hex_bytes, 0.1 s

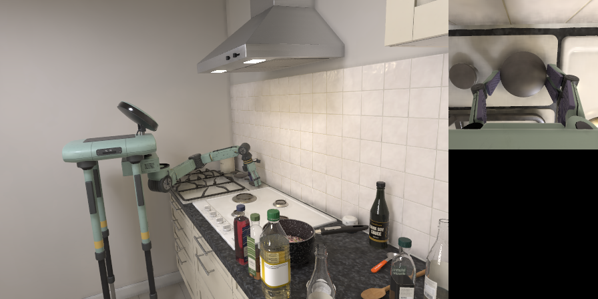R 171 583 1863, 25 96 10, 37 0 -93, 84. Base. Camera 1524, -1 18 98, 100 6 0

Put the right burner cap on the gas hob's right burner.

83581871180080080057A800800800
